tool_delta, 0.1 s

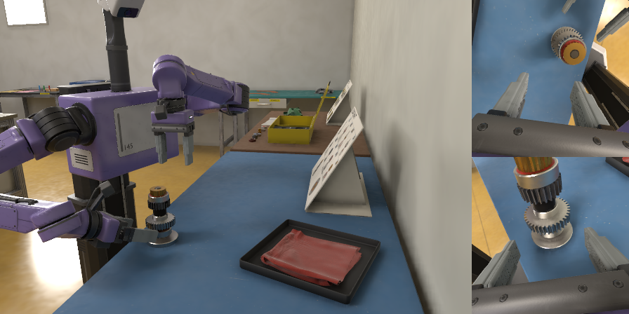R -247 411 827, 59 45 67, 75 0 -66, 94. L -158 252 902, 1 100 0, -95 1 30, 62. Base. Camera 466, -1 27 96, 100 2 0

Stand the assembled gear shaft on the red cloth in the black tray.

R513501492500521500500 L457459488500500463500 B500500500
